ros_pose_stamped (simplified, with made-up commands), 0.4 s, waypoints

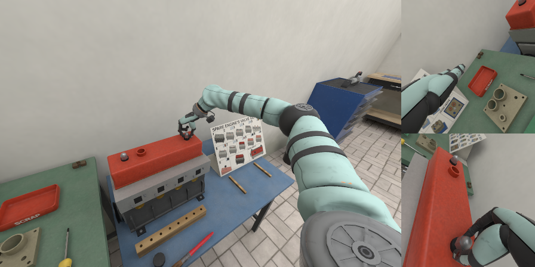R 591 -312 1042, 0 -1 -100, 62 78 -1, 9, tips 13 23 104, 13 54 104, 5 36 61. L 438 324 1107, -1 1 -100, -98 21 1, 25, tips 46 -87 63, 22 -120 81, 4 -129 86. Base. Head -34 30. Camera 119 -50 1421, 67 -48 -56, -55 -83 5
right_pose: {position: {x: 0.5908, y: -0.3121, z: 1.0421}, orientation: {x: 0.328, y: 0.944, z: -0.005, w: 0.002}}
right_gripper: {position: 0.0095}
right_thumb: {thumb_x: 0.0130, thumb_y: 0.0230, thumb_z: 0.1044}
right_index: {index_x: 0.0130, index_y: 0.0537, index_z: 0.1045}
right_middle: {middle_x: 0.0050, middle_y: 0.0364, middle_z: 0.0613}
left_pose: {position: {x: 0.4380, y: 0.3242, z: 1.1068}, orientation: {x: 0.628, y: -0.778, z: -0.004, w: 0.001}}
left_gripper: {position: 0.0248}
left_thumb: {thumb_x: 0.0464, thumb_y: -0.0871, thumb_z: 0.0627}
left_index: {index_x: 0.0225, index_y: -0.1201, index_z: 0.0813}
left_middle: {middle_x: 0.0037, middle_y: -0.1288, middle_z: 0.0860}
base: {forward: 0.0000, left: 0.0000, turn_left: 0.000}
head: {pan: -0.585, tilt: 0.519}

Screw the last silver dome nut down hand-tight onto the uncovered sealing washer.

right_pose: {position: {x: 0.5900, y: -0.3102, z: 1.0427}, orientation: {x: 0.678, y: 0.735, z: -0.004, w: 0.000}}
right_gripper: {position: 0.0000}
right_thumb: {thumb_x: 0.0151, thumb_y: 0.0433, thumb_z: 0.0981}
right_index: {index_x: 0.0150, index_y: 0.0380, index_z: 0.0993}
right_middle: {middle_x: 0.0050, middle_y: 0.0364, middle_z: 0.0571}
left_pose: {position: {x: 0.4370, y: 0.3243, z: 1.1071}, orientation: {x: 0.628, y: -0.778, z: -0.004, w: 0.000}}
left_gripper: {position: 0.0244}
left_thumb: {thumb_x: 0.0465, thumb_y: -0.0870, thumb_z: 0.0628}
base: {forward: 0.0000, left: 0.0001, turn_left: 0.000}
